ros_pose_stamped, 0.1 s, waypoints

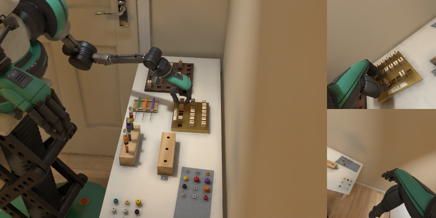R 367 -307 479, -1 0 -100, 100 0 -1, 96, tips 15 -12 123, 21 106 124, 4 106 125, -13 107 122, -28 104 102. L 503 313 58, 3 1 -100, -97 -24 -3, 3, tips 16 -34 124, 16 -60 125, 7 -45 63, -10 -43 56, -22 -42 51. Base. Camera 795 -789 1036, -24 71 -66, 95 31 0
right_pose: {position: {x: 0.3674, y: -0.3074, z: 0.4789}, orientation: {x: -0.707, y: -0.707, z: 0.003, w: 0.003}}
right_gripper: {position: 0.0960}
right_thumb: {thumb_x: 0.0150, thumb_y: -0.0121, thumb_z: 0.1231}
right_index: {index_x: 0.0211, index_y: 0.1057, index_z: 0.1242}
right_middle: {middle_x: 0.0040, middle_y: 0.1063, middle_z: 0.1253}
right_ring: {ring_x: -0.0125, ring_y: 0.1067, ring_z: 0.1216}
right_little: {little_x: -0.0281, little_y: 0.1044, little_z: 0.1022}
left_pose: {position: {x: 0.5026, y: 0.3134, z: 0.0582}, orientation: {x: -0.788, y: 0.616, z: -0.009, w: 0.011}}
left_gripper: {position: 0.0031}
left_thumb: {thumb_x: 0.0161, thumb_y: -0.0341, thumb_z: 0.1239}
left_index: {index_x: 0.0164, index_y: -0.0598, index_z: 0.1253}
left_middle: {middle_x: 0.0065, middle_y: -0.0446, middle_z: 0.0629}
left_ring: {ring_x: -0.0104, ring_y: -0.0427, ring_z: 0.0558}
left_little: {little_x: -0.0219, little_y: -0.0416, little_z: 0.0506}
base: {forward: 0.0000, left: 0.0000, turn_left: 0.000}

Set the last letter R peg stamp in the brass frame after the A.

right_pose: {position: {x: 0.3675, y: -0.3077, z: 0.4785}, orientation: {x: -0.707, y: -0.707, z: 0.000, w: 0.000}}
right_thumb: {thumb_x: 0.0149, thumb_y: -0.0120, thumb_z: 0.1231}
left_pose: {position: {x: 0.5031, y: 0.3133, z: 0.0475}, orientation: {x: -0.788, y: 0.615, z: -0.009, w: 0.012}}
left_gripper: {position: 0.0000}
left_thumb: {thumb_x: 0.0182, thumb_y: -0.0472, thumb_z: 0.1198}
left_index: {index_x: 0.0176, index_y: -0.0479, index_z: 0.1210}
left_middle: {middle_x: 0.0065, middle_y: -0.0447, middle_z: 0.0629}
left_ring: {ring_x: -0.0107, ring_y: -0.0424, ring_z: 0.0557}
left_little: {little_x: -0.0212, little_y: -0.0408, little_z: 0.0510}
base: {forward: -0.0001, left: 0.0006, turn_left: 0.000}
